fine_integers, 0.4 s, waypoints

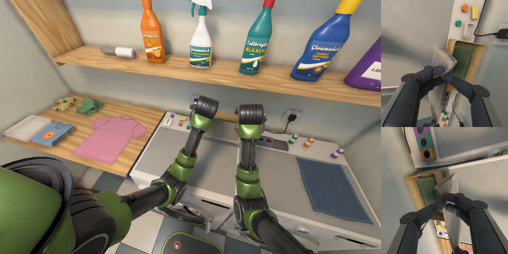R 654 -88 246, 32 0 -95, -94 10 -32, 0, tips 0 -6 141, 12 7 143, -12 8 144. L 653 78 246, 32 0 -95, 94 7 32, 0, tips 0 6 140, 12 -8 144, -12 -7 144. Base. Camera 112 22 756, 66 19 -73, 27 -96 0
65395,-8820,24643,-19331,21408,-3236,0,0,-557,14092,1152,688,14344,-1151,838,14365,65283,7793,24605,19620,21118,3241,0,0,583,14042,1151,-815,14432,-1151,-718,14422,0,0,0

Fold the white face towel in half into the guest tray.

69785,-8413,24926,-19027,20778,-3934,0,0,1595,12742,1151,-1095,13422,-1152,-1083,13390,69658,8251,24901,19173,20630,3926,0,0,-1532,12732,1152,1235,13349,-1152,1217,13404,2,-9,4
